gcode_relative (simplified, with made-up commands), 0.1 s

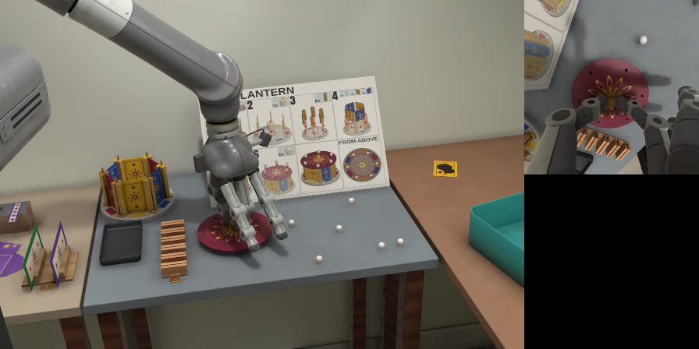R 551 -220 38, -4 -3 -100, -77 -64 5, 11, tips 0 -19 175, 30 114 166, 0 15 177, -30 114 166. Camera -506 -407 688, 88 11 -46, 9 -99 -6

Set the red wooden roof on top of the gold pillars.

G91 G1 X4.0 Y9.7 Z19.6 A0.0 B0.0 C0.0 S0.0
M100 (thumb) 0.0 0.1 -1.1
M100 (index) 0.0 -2.4 0.7
M100 (ring) 0.0 -1.0 0.3
